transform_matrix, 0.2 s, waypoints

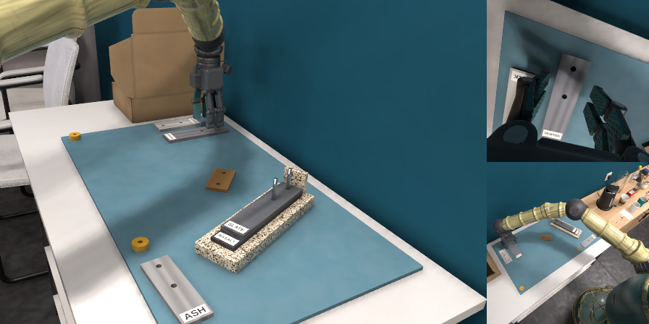R 985 -185 56, 1 -1 -100, -54 -84 0, 67. Base. Camera -57 -766 515, 82 37 -45, 43 -90 5
matrix: 0.842 -0.540 0.008 0.985 -0.540 -0.842 -0.009 -0.185 0.012 0.003 -1.000 0.056; gripper: 0.067
base: 0.000 0.000 0.000

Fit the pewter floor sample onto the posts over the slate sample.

matrix: 0.842 -0.540 0.007 0.982 -0.539 -0.842 -0.009 -0.183 0.011 0.003 -1.000 0.038
